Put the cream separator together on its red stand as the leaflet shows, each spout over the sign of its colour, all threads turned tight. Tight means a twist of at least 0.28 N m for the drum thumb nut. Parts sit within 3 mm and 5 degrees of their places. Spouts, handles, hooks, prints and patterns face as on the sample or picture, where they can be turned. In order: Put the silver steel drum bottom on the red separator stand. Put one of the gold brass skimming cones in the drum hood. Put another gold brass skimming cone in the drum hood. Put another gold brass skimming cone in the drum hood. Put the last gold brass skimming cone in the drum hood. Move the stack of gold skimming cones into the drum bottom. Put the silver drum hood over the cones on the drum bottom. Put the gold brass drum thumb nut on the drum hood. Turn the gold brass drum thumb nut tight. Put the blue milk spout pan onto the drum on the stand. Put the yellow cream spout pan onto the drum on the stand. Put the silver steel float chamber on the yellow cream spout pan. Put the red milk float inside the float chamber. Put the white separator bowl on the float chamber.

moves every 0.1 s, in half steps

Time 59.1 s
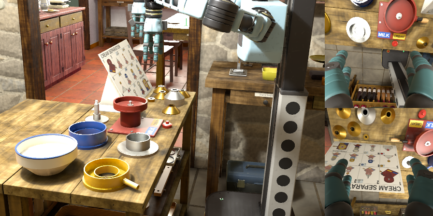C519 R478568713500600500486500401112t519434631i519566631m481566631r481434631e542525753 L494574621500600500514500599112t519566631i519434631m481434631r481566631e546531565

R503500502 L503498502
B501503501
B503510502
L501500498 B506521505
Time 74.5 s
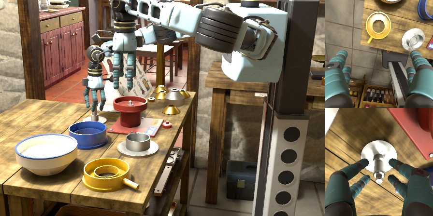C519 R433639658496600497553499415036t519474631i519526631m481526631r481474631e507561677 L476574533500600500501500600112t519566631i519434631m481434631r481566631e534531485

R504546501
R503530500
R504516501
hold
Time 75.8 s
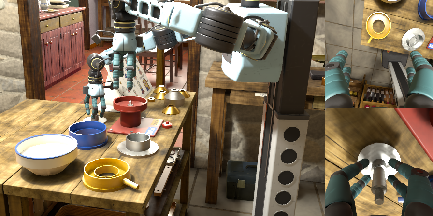C519 R433647658495600497553500415031t519477631i519524631m481524631r481476631e507565673 L476574533500600500501500600112t519566631i519434631m481434631r481566631e534531485

R504518501t500506500m500495500
R504514501t500506500i500494500m500495500r500506500
Rt500506500i500494500m500495500r500506500
Rt500506500i500494500m500495500r500506500
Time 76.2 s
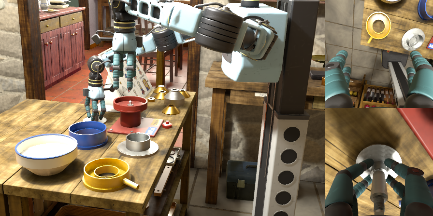C519 R433649658495600497553500415017t519484631i519517631m481518631r481483631e507567671 L476574533500600500501500600112t519566631i519434631m481434631r481566631e534531485

Rt500506500i500494500m500495500r500506500
Rt500506500i500494500m500495500r500506500
Rt500506500i500494500m500495500r500501500
Rt500506500i500494500m500500499
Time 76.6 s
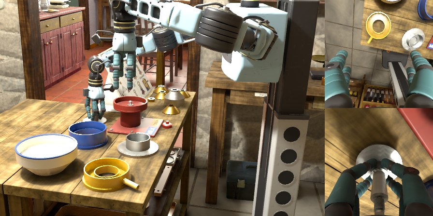C519 R433649658495600497553500415005t519490632i519511632m481515632r481486632e507567671 L476574533500600500501500600112t519566631i519434631m481434631r481566631e534531485

Ri500498499m500498499r500503499
Rt500506497i500491496m500489496r500512496
Rt500510494i500484492m500482493r500518492
Ri500484492m500482493r500518492
hold
Rt499507496m500483492r500518491
Ri500486493r500518492
R504492501
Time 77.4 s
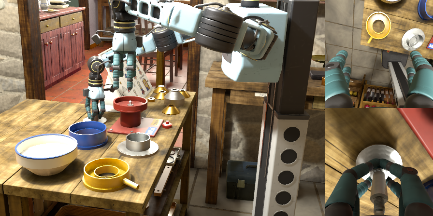C519 R433649658495600497553500415000t520495629i519507630m481512631r481488631e507567671 L476574533500600500501500600112t519566631i519434631m481434631r481566631e534531485

R504488501t499508495i500484491m500481491r500520490
R504480501t499510495i500482490m500479490r500522489
R504474501i500481489m500479489r500523488
R504468501
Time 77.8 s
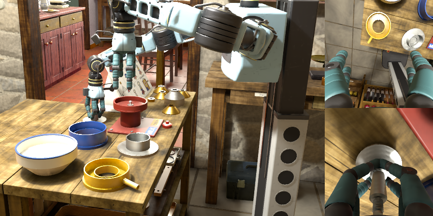C519 R433648658495600497553500415000t520498628i519505629m481511630r481488631e507566673 L475574533500600500501500600112t519566631i519434631m481434631r481566631e534531485

R506472499500500500500
R504474501
hold
Ri500483491
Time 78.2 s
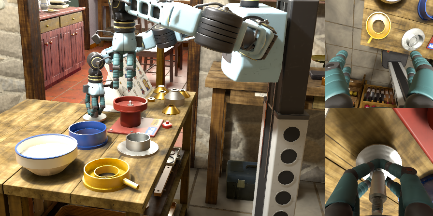C519 R433645658496600497553500415000t520498628i519505629m481511630r481488631e507564675 L475574533500600500501500600112t519566631i519434631m481434631r481566631e534531485

hold
hold
R504480501i500483490
R504468501
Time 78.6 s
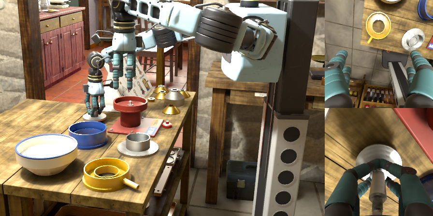C519 R433644658496600497553500415000t520498628i519505630m481511630r481488631e507564675 L475574533500600500501500600112t519566631i519434631m481434631r481566631e534531485

R506454499
R507446500
R508436499
R510428500
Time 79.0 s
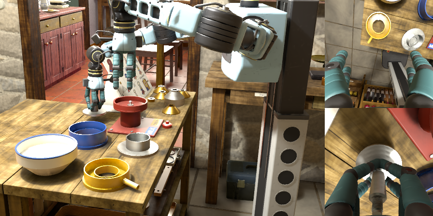C519 R433637658495600497553500415000t520498628i519505629m481511630r481488631e507560680 L475574533500600500501500600112t519566631i519434631m481434631r481566631e534531485

R517420497
R524414495
R533412492
R539414491
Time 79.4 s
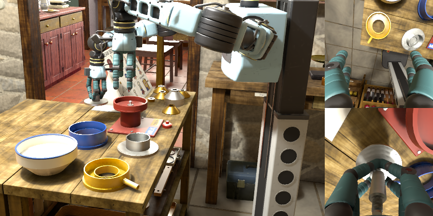C519 R435627657495600497553500415000t520498628i519505629m481511630r481488631e509553687 L475574533500600500501500600112t519566631i519434631m481434631r481566631e534531485

R547422490
R554434487
R563450482
R573464479
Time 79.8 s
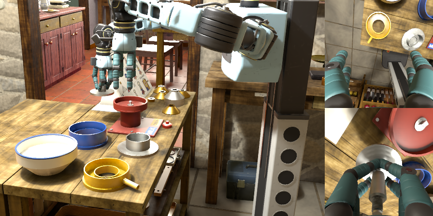C519 R443615655495600497553500415000t520498628i519505629m481511630r481488631e512548695 L475574533500600500501500600112t519566631i519434631m481434631r481566631e534531485

R578476478
R584486477
R585496478e524494535
R585504475e522496531
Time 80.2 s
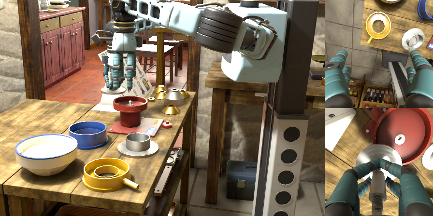C519 R456613651495600497553501415000t520498628i519505629m481511630r481488631e517546702 L475574533500600500501500600112t519566631i519434631m481434631r481566631e534531485

R577510479e517498525
R566512481e514500518
R556512484e511502513
R547510487
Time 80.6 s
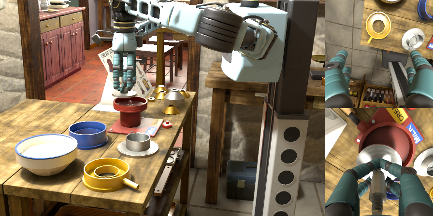C519 R467615648495600497553500415000t520498628i519505629m481511630r481488631e520546706 L476574533500600500501500600112t519566631i519434631m481434631r481566631e534531485

R537508490
R530506492
R521502495
R512498497
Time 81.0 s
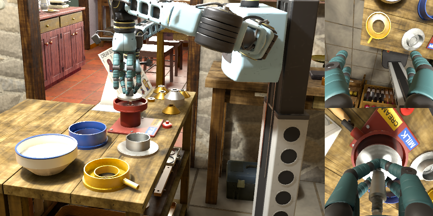C519 R472617647495600497553500415000t520498628i519505629m481511630r481488631e522546707 L475574533500600500501500600112t519566631i519434631m481434631r481566631e534531485

hold
hold
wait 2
R503498500
R503504500
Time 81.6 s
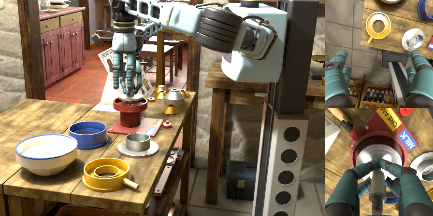C519 R472618647496600497553500415000t520498628i519505629m481511630r481488631e522546707 L475574533500600500501500600112t519566631i519434631m481434631r481566631e534531485

R503512500
R503514500
R503514500
R503510500
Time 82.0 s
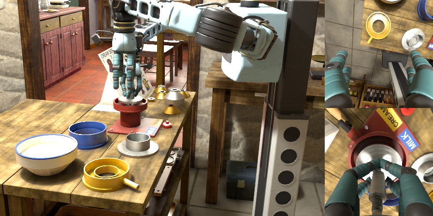C519 R472621647496600497553500415000t520498628i519505629m481511630r481488631e521548706 L475574533500600500501500600112t519566631i519434631m481434631r481566631e534531485

R502506501
R502502501500498500500
R503500502500490500500
R503498500500480500500
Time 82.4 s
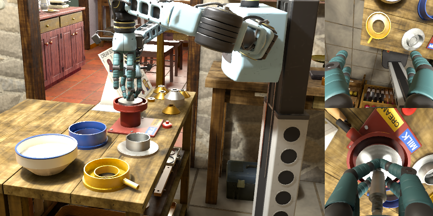C519 R472622647496600497554500416000t520498628i519505629m481511630r481488631e521548706 L476574533500600500501500600112t519566631i519434631m481434631r481566631e534531485

R503496500500464500500
R503494500500452500500
R502494501500442500500
R502492501500438500500
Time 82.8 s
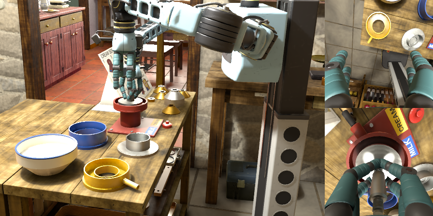C519 R472623647497600496569500428000t520498628i519506630m481511630r481488631e521549706 L475574533500600500501500600112t519566631i519434631m481434631r481566631e534531485

R502494501500436500500
R503494500500516500500t498507496i500481489m500482490r500523488
Rm500484491
hold
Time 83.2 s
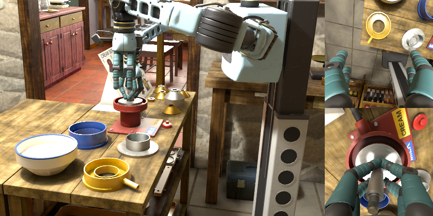C519 R472623647497600496577499437000t521499627i519508630m481506629r481490631e521549706 L476574533500600500501500600112t519566631i519434631m481434631r481566631e534531485

hold
Ri500479489
R504494501499506502500
R504496501499516502500
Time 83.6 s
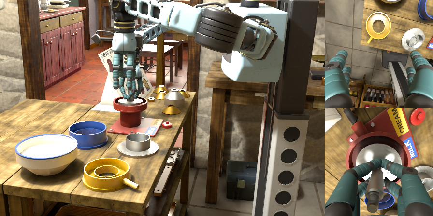C519 R472623647497600496573499431000t521499628i519509631m481506629r481490631e521549706 L475574533500600500501500600112t519566631i519434631m481434631r481566631e534531485

R503500502500522503500
R504504501500520503500
R503508502
R503510502500506500500
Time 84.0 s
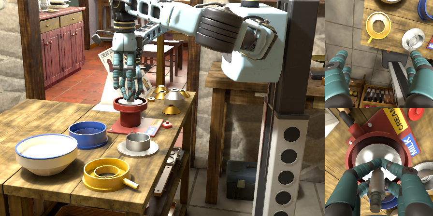C519 R472623646495600496566500425000t520498628i519508631m481507629r481491630e521550707 L476574533500600500501500600112t519566631i519434631m481434631r481566631e534531485

R503508502
hold
hold
hold
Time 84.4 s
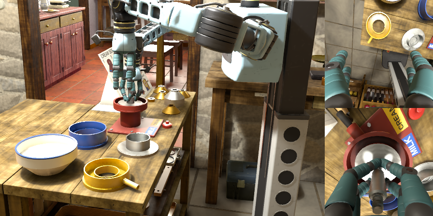C519 R472625646496600496565500424000t520498628i519508631m481507629r481491630e521550706 L475574533500600500501500600112t519566631i519434631m481434631r481566631e534531485

hold
R503494502
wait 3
R503494502500500500500
hold
Ri500479488
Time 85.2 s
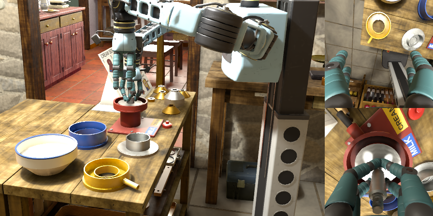C519 R472625646496600497565500424000t520498628i519508631m481507629r481491630e521550706 L475574533500600500501500600112t519566631i519434631m481434631r481566631e534531485

Rt498507496i500480488
R503500502t499506496i500481488r500520489
Rt499497499i500491494m500493496r500511494
R504502505499502502500t499480503i500511500m500511501r500492500
R504502505t498470504i500525501m500524502r500479501
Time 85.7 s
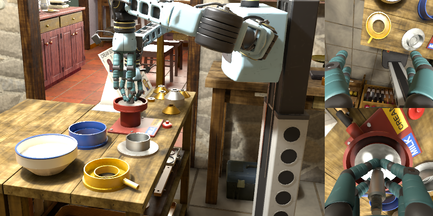C519 R472625646496600497565500424007t520489628i519512630m481511629r481488630e521550706 L476574533500600500501500600112t519566631i519434631m481434631r481566631e534531485

Rt498468504i500527502m500526503r500477501
Rm500521501r500480500
Rt500494500i500508500m500509500r500491500
Rt500501500i500501500m500502500r500498500
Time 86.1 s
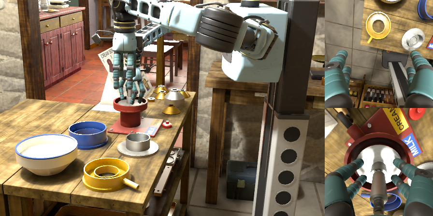C519 R472625647496600496564500423053t519465631i519534632m481533631r481467631e521550706 L476574533500600500501500600112t519566631i519434631m481434631r481566631e534531485

Rr500501500
hold
Rt500501500
hold
Rt500501500i500499500
R503498500
R503496500
R503492500i500499499
R502486501
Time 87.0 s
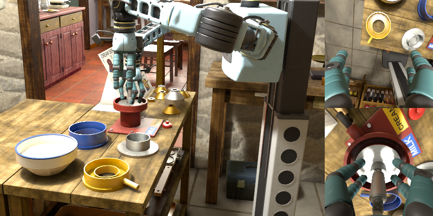C519 R472625647496600496564500424049t519467631i519533632m481532631r481468631e521550706 L476574533500600500501500600112t519566631i519434631m481434631r481566631e534531485

R502470501
R502452501
R502426501
R502408501
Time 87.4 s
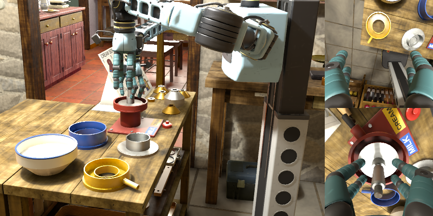C519 R472618647495600496564500424048t519467631i519532631m481532631r481468631e522548707 L476574533500600500501500600112t519566631i519434631m481434631r481566631e534531485

R503400502
R504402505
R507420518500496500500
R512440534501494498500
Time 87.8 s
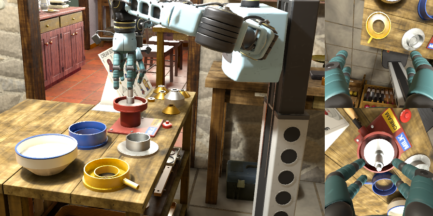C519 R472603648495600496565500424048t519467631i519532631m481532631r481468631e524543709 L476574533500600500501500600112t519566631i519434631m481434631r481566631e534531485

R520466561501490498500
R526488586501486498500
R534512614501480498500
R538528634501476498500
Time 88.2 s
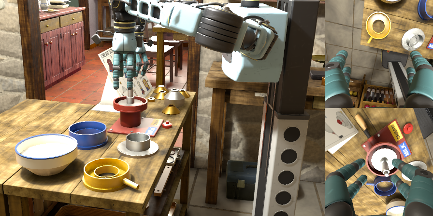C519 R476600659496600496570500429048t519467631i519532631m481532631r481468631e532543716 L476574533500600500501500600112t519566631i519434631m481434631r481566631e534531485

R543542648501472498500
R546552657503468500500
R548558659504464498500
R548562659504462498500
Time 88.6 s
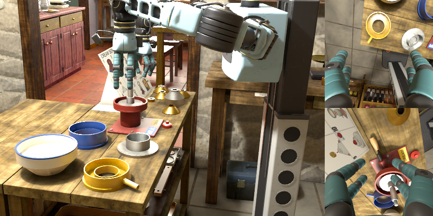C519 R482607684497600496581500441048t519467631i519532631m481532631r481468631e550546725 L476574533500600500501500600112t519566631i519434631m481434631r481566631e534531485

R548564659504462498500
R548564659504462498500
R548566659504460501500
R548566659504460501500
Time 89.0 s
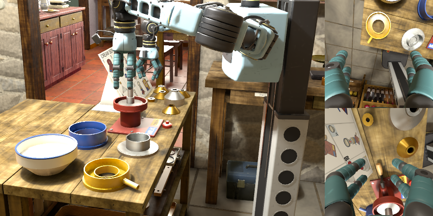C519 R489618709499600496592500460048t519467631i519532631m481532631r481468631e563547728 L476574533500600500501500600112t519566631i519434631m481434631r481566631e534531485

R546566657504460501500
R546566657506462499500
R546566657504464501500
R546566657504466501500
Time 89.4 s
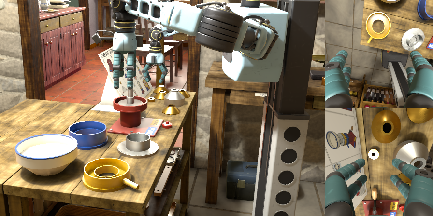C519 R497629734500600497598500480048t519467631i519532631m481532631r481468631e569548728 L476574533500600500501500600112t519566631i519434631m481434631r481566631e534531485

R544562651504468501500
R541556641504472501500
R535548622504478501500
R530538601504482501500
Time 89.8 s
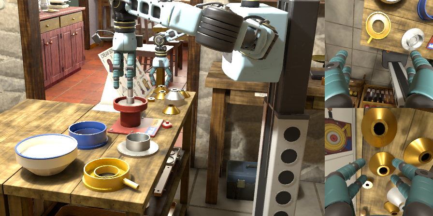C519 R504638757500600498600500496048t519467631i519532631m481532631r481468631e565549728 L476574534500600500501500600112t519566631i519434631m481434631r481566631e534531485

R521528577504488501500
R516520553503492502500
R508510530
R504504515
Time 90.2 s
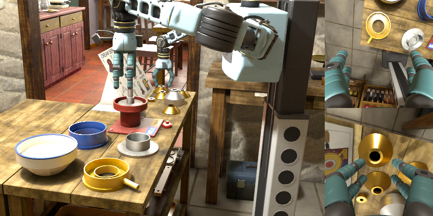C519 R506643768500600499600500502048t519467631i519532631m481532631r481468631e561552727 L476574534500600500501500600112t519566631i519434631m481434631r481566631e534531485

R502500504502498501500
hold
hold
hold
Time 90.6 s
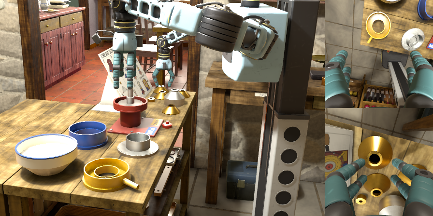C519 R507643769499600500600501503048t519467631i519532631m481532631r481468631e560552727 L476574534500600500501500600112t519566631i519434631m481434631r481566631e534531485

R494510498501500498500t500505500i500495500m500495500r500505500
R487522498501498498500
R487526498t500505500m500495500r500505500
R491522499t500505500i500495500m500495500r500505500
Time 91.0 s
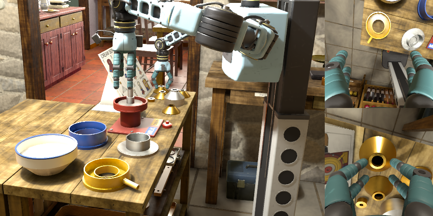C519 R505646769500600500600500503039t519473631i519528631m481528631r481472631e557554726 L476574534500600500501500600112t519566631i519434631m481434631r481566631e534531485

R496512499t500505500i500495500m500494500r500506500
Rt500505500m500494500r500506500
Rt500501500i500496500m500494500r500506500
Ri500501500m500494500r500506500
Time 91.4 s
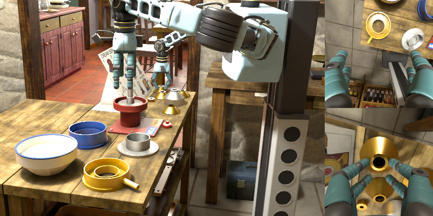C519 R504647769500600500600500504033t519476631i519525631m481521631r481479631e556555726 L476574533500600500501500600112t519566631i519434631m481434631r481566631e534531485

Rt500499500m500494500r500506500
Rm500494500r500506500
Rm500494500r500506500
Rm500494500r500506500
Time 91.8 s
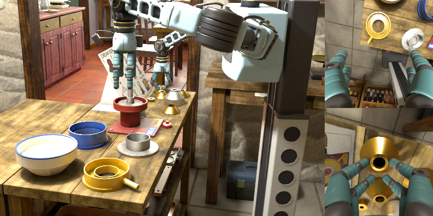C519 R504647769500600500600500504035t519475631i519526631m481514631r481486631e556555726 L476574533500600500501500600112t519566631i519434631m481434631r481566631e534531485

Rm500494500r500506500
Rm500494500r500506500
Rm500494500r500506500
Rm500494500r500506500
